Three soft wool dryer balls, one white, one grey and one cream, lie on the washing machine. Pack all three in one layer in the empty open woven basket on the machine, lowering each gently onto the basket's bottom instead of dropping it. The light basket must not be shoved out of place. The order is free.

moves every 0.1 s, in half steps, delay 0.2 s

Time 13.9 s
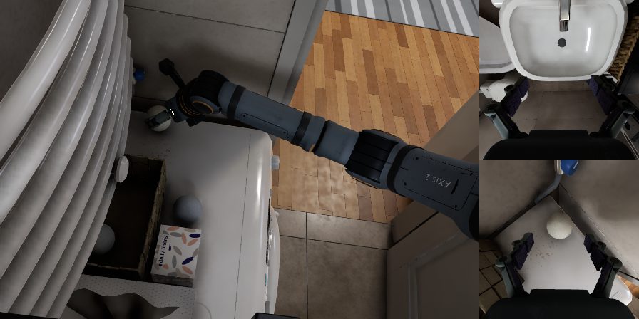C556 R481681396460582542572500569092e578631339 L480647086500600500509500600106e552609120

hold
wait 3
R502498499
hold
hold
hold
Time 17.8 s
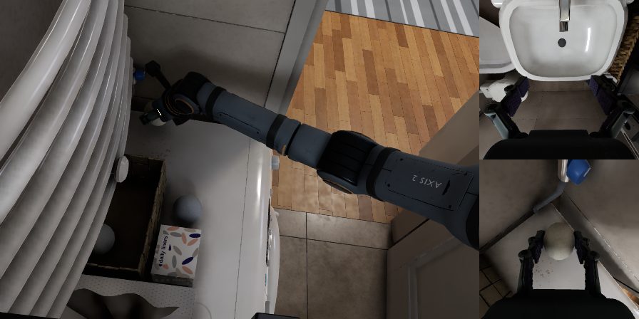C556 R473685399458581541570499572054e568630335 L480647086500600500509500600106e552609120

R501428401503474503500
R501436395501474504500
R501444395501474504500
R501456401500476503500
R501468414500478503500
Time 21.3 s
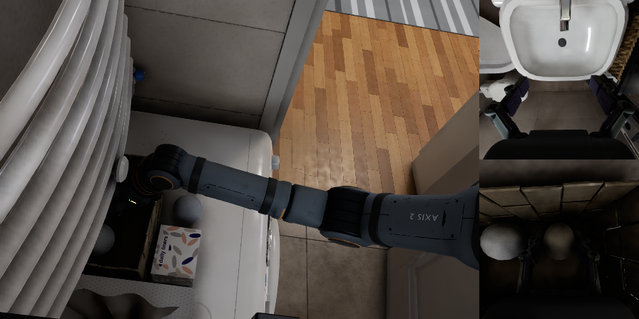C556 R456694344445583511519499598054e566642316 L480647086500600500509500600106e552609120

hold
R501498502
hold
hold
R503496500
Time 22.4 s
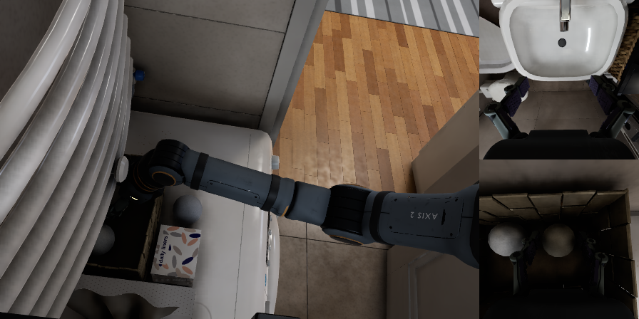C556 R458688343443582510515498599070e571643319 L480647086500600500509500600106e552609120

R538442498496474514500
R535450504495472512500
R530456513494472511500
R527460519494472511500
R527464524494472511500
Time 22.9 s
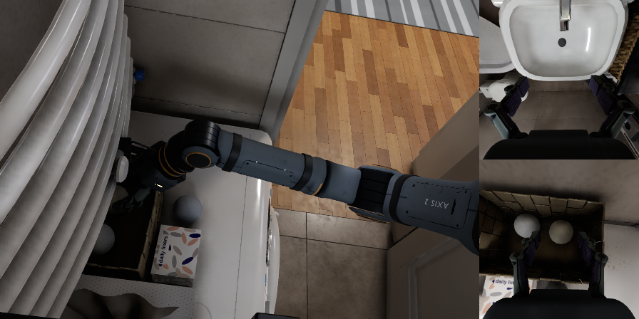C556 R466674342435576498497500600070e584639333 L480647086500600500509500600106e552609120

R528470526494474508500
R528476529494474508500
R528480529492476507500
R529490530492476507500
R534498529492476507522
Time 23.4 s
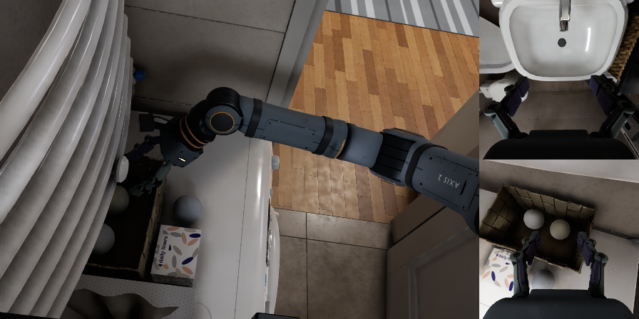C556 R472667348432570480475504597070e591629344 L480647086500600500509500600106e552609120

R537508526491478505500
R542518524490480504500
R550530520488480505500
R557538516487480506500
R565546510486480505500
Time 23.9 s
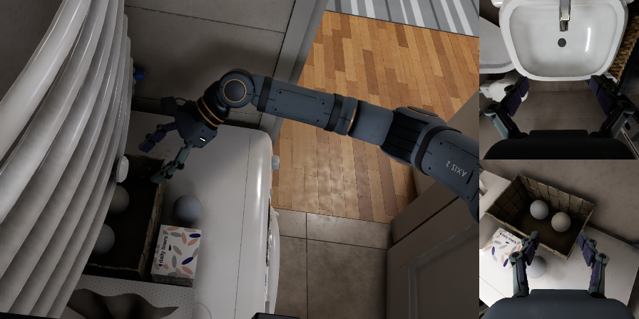C556 R480669354434565463458509590081e595623349 L480647086500600500509500600106e552609120

R569550503486480505500
R575550495484478506500
R579548487483478507500
R578546482484480506500
R569538482486484505500
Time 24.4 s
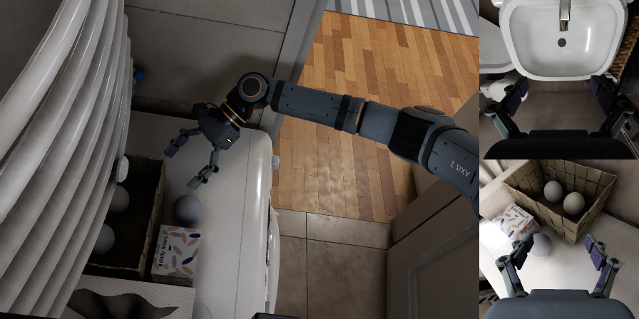C556 R495680355439557444443517580092e598625348 L480647086500600500509500600106e552609120

R545522487491490502500
R522508494
hold
hold
hold
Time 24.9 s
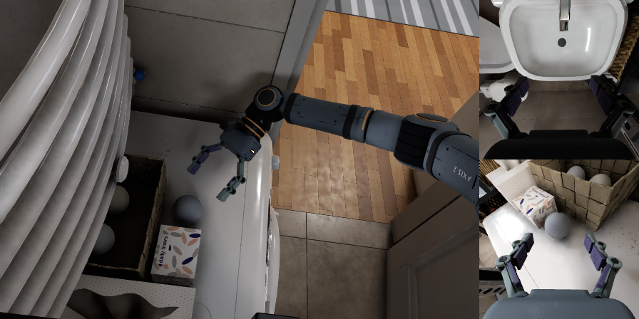C556 R506687352443550435435521573092e600626347 L480647086500600500509500600106e552609120

R491510484
R478522469
R467530457
R466528455
R470526460
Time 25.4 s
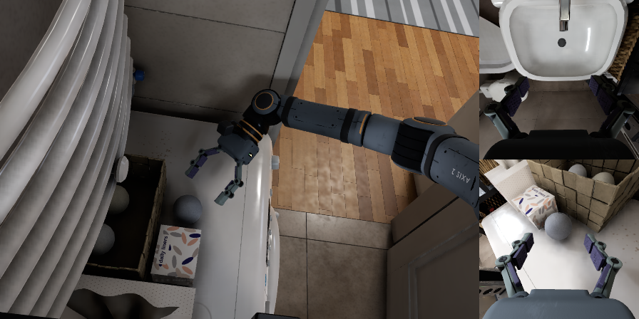C556 R504690349443550435435522573092e598630344 L480647086500600500509500600106e552609120

R475520466
R482516473
R487512479
R492506488
hold
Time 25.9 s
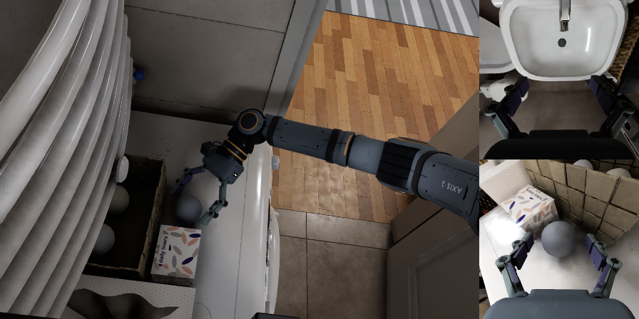C556 R497695340443550435435522573092e593635338 L480647086500600500509500600106e552609120

hold
R503498500500500500461
hold
hold
hold
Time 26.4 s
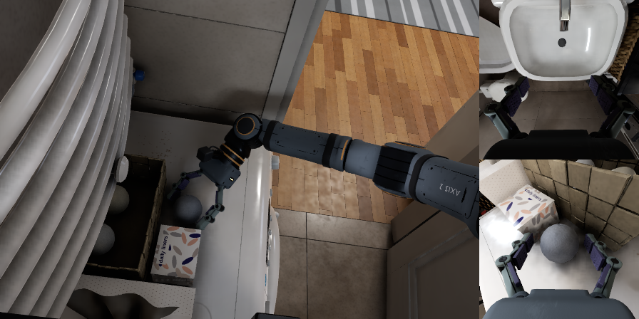C556 R496696339443550435435522573092e593636338 L480647086500600500509500600106e552609120

hold
hold
hold
hold
hold
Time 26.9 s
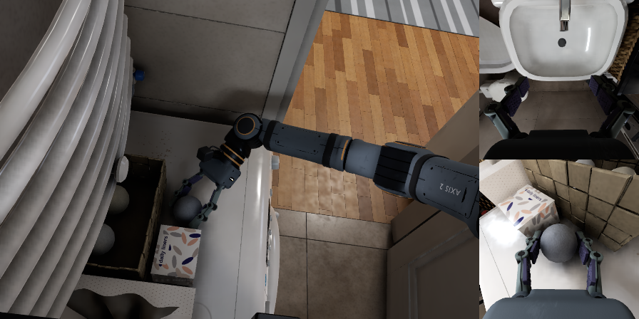C556 R496696339443550435435522573058e593636338 L480647086500600500509500600106e552609120

hold
R500502500498500501497
hold
hold
hold
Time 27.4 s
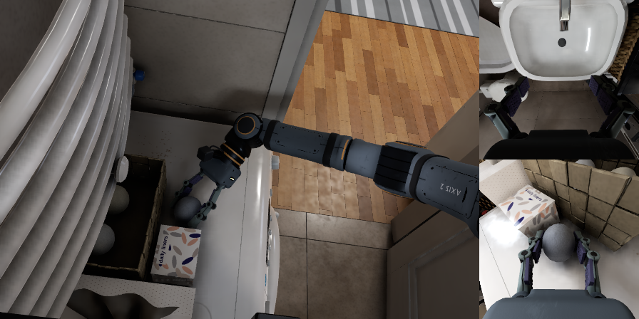C556 R496696339443550434435522573054e593636338 L480647086500600500509500600106e552609120

hold
hold
R501474504502500499500
R501446507503502497500
R502416509505506493500
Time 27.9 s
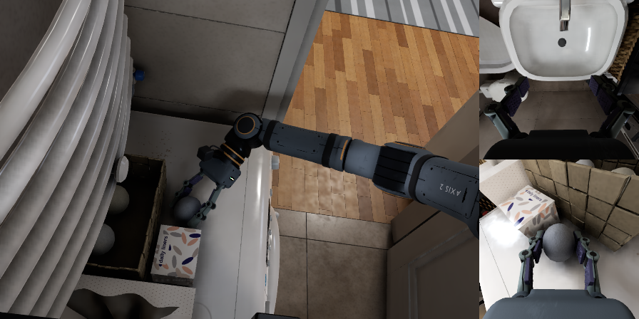C556 R496696339443550434435522573053e593635338 L480647086500600500509500600106e552609120

R502406506505510490500
R497404503507512486500
R487412498505512485500
R475424496505514488500
R465438494505516490500
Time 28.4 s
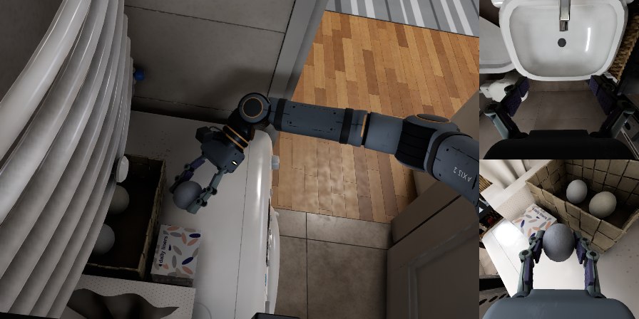C556 R495677341443557441442523578053e602621350 L481647086500600500509500600106e552609120

R458452494506518492500
R454460496506520492500
R452472494508522493500
R456482496506520495500
R472490495504514499500
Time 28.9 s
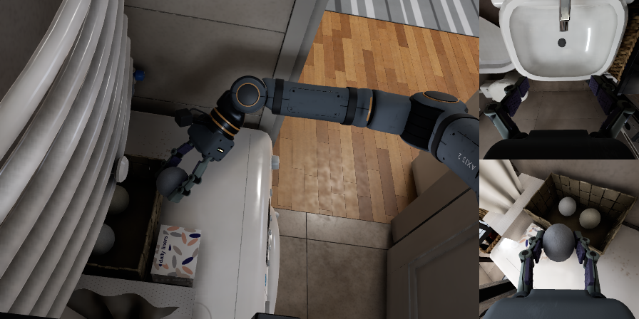C556 R486664340441565452456524587053e598620351 L480647086500600500509500600106e552609120

hold
hold
hold
R504498502
hold
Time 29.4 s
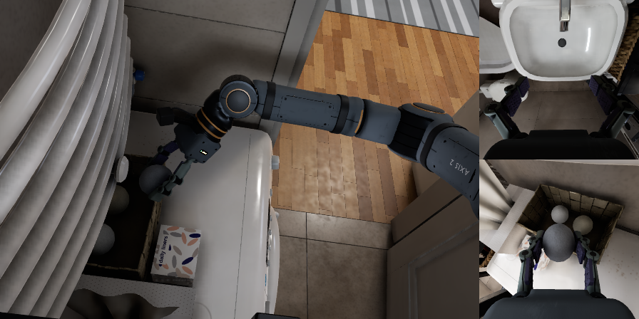C556 R481663339439567459463522590053e596622349 L480647086500600500509500600106e552609120

hold
R485500498502506499500
R469502495503514497500
R460508490506518498500
R458516489507520496500
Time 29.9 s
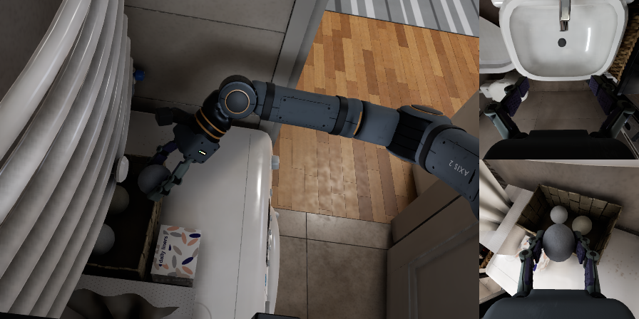C556 R478663339438568461467521592053e594626347 L480647086500600500509500600106e552609120

R460526488509522495500
R464534486509524492500
R471540485509522489500
R478544484509522486500
R487544482510520484500
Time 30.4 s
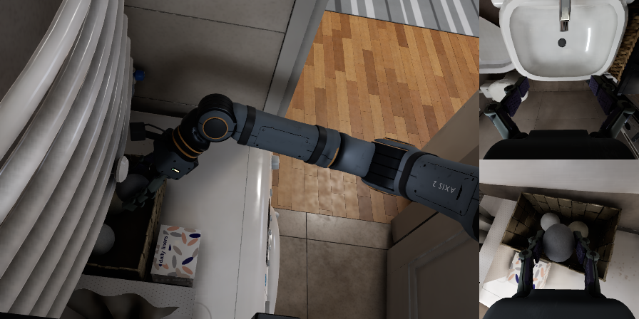C556 R468670336436574477484517597053e585637336 L480647086500600500509500600106e552609120

R493540480510520481500
R498536480511518477500
R501532483510516475500
R504536489509512474500
R506542495509510474500
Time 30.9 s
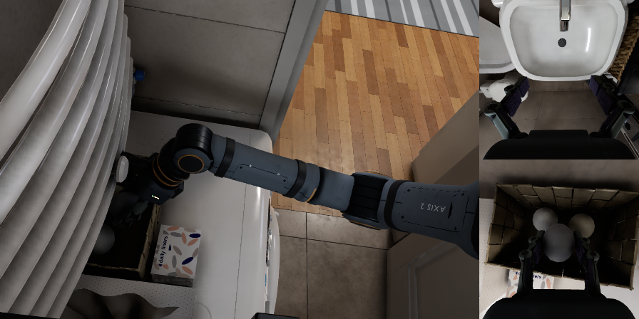C556 R466680331447584493501510600053e576643323 L480647086500600500509500600106e552609120

R509546498509506476500
R508544501507504481500
R508540501504502486500
R506534500502500490500
R506528500502500493500
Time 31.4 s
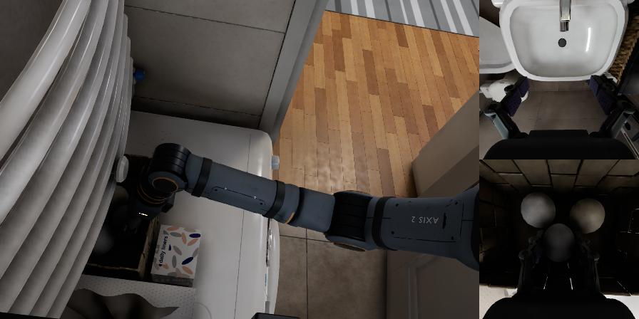C556 R467690330463593500508503600053e568644315 L480647086500600500509500600106e552609120

R504520502
R504512502
hold
hold
hold
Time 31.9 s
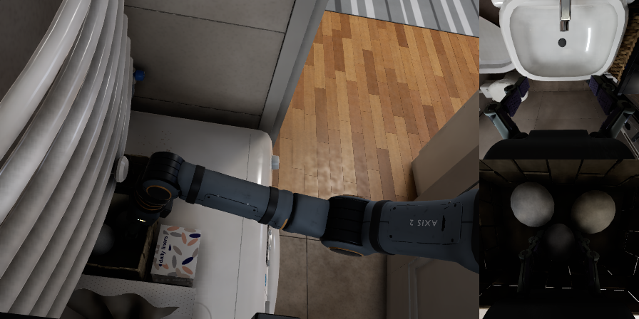C556 R467695330466594501508502600053e567644313 L480647086500600500509500600106e552609120

hold
R503502500498500501517
hold
hold
hold
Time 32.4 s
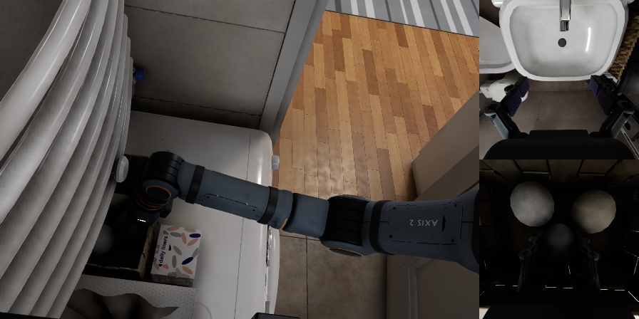C556 R467695330466594501508502600059e566644313 L480647086500600500509500600106e552609120

hold
hold
R501496502
R500484503498502504500
R495468504498502510500
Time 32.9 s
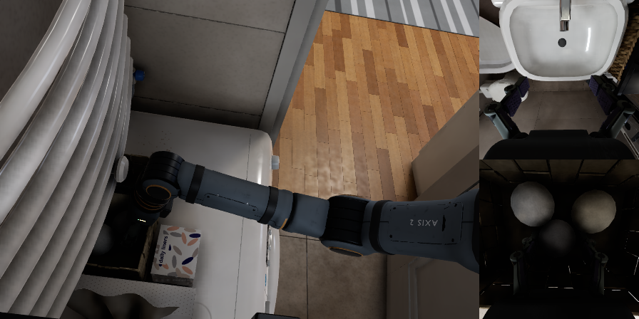C556 R467695330466594500507502600070e566644313 L480647086500600500509500600106e552609120

R494454505498504515500
R496444511496504520500
R510434518497504518500
R527430524499500514500
R539428527502498506500
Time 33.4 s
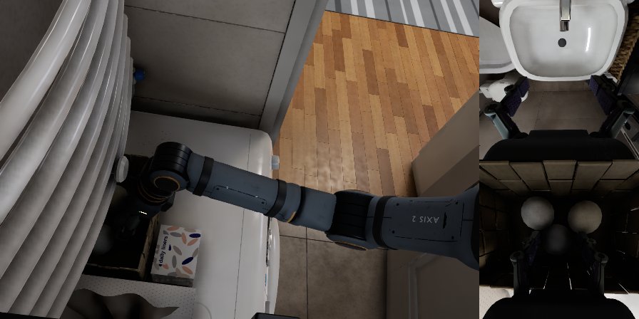C556 R466684332456590500510505599070e572644318 L480647086500600500509500600106e552609120

R545432527503498500500
R548432527503498495500
R553434530502498493500
R564432537501498492500
R577436545501498489536
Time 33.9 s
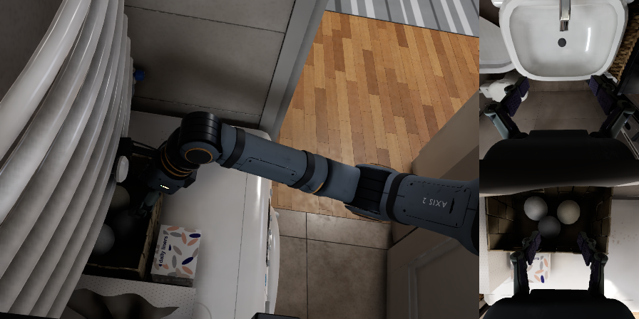C556 R476668338455589501509503600070e581639331 L480647086500600500509500600106e552609120

R585446548501500486500
R582456548501500486500
R570466540502502487500
R552474529501502489500
R530484516
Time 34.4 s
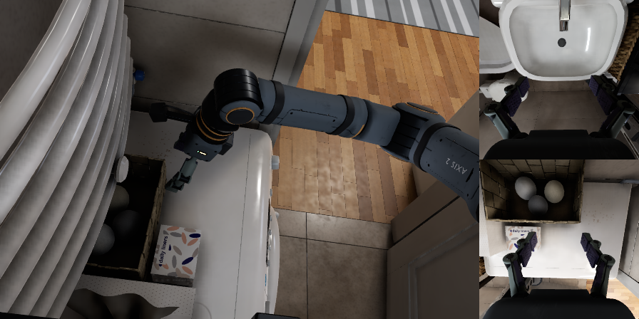C556 R494656347463593503509500600094e595617352 L481647086500600500509500600106e552609120

hold
hold
hold
hold
hold
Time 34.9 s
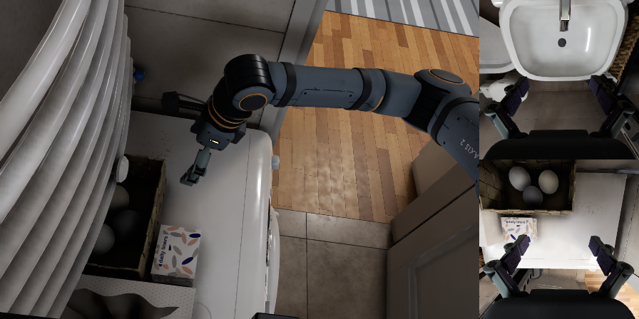C556 R497654349466594503510500600106e597610356 L480647086500600500509500600106e552609120

hold
R507498502
hold
R507498502
hold
hold
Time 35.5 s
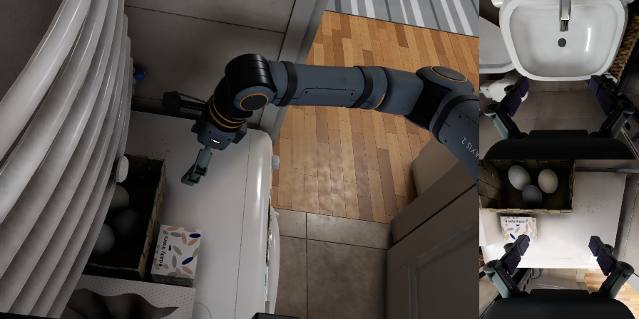C556 R497654350466594503510500600106e598608357 L480647086500600500509500600106e552609120

hold
hold
hold
hold
hold
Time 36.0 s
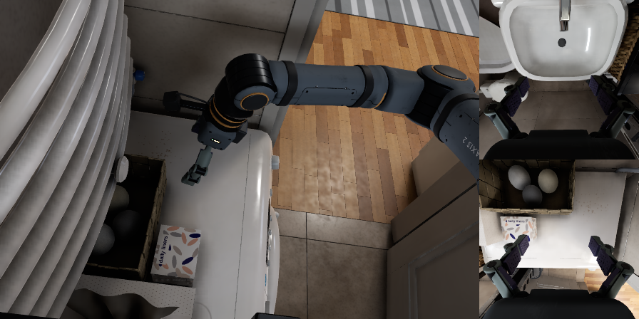C556 R497654350466594503509500600106e598608357 L480647086500600500509500600106e552609120

hold
hold
hold
hold
hold
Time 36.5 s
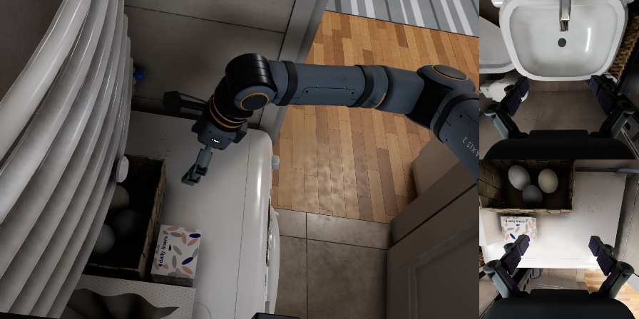C556 R497654350466594503509500600106e598608357 L480647086500600500509500600106e552609120

done
